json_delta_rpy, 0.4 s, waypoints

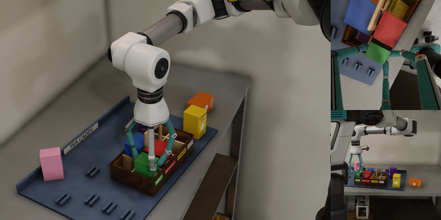R 397 -253 99, -2 -2 -100, -80 60 1, 44, tips 0 -54 200, 14 8 200, -14 8 199. Base. Camera 445 659 869, -7 -83 -55, -100 9 0

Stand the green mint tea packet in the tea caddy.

{"arm": {"position": {"x": -0.4, "y": -0.1, "z": -0.9}, "rotation": {"roll": 0.0, "pitch": -0.1, "yaw": 0.0}, "grip": 0.30, "thumb": {"thumb_x": 0.0, "thumb_y": -7.0, "thumb_z": 0.0}, "index": {"index_x": 2.5, "index_y": 1.5, "index_z": -0.5}, "middle": {"middle_x": -2.5, "middle_y": 1.5, "middle_z": -0.5}}, "base": {"forward": 0.0, "left": -0.1, "turn_left": 0.0}}
